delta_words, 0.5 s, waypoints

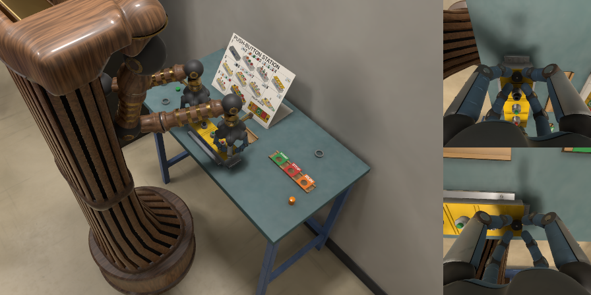R 52 1372 1085, 1 100 0, -9 0 -100, 35, tips 0 -28 179, 27 0 178, -1 27 178, -27 0 179. L -105 1370 1288, 0 100 0, 11 0 99, 35, tips 0 27 179, 27 0 179, 0 -27 178, -27 0 179. Base. Camera 1458, 1 78 62, 100 -1 0

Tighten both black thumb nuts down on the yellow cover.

R near 1 ccw 56 open 1t500501500i500500500m501501500r500500500 L up 1 ccw 54 open 1t500500500i500500500m500499500r500500500 B500500500
